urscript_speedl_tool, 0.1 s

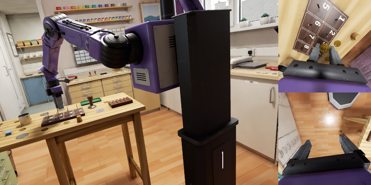R 291 100 1209, 0 100 0, -85 0 -53, 94. L -508 279 966, 1 100 0, 69 -1 -72, 34. Base. Camera 366, -4 26 96, 99 14 0

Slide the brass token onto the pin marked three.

speedl(in_tool([0.000, 0.000, 0.000, 0.00, 0.00, 0.00]), a=5) # right
rq_move(0) # right
speedl(in_tool([-0.048, -0.059, 0.025, 0.00, 0.00, 0.00]), a=5) # left
rq_move(190) # left
set_base([0.000, 0.000, 0.00])
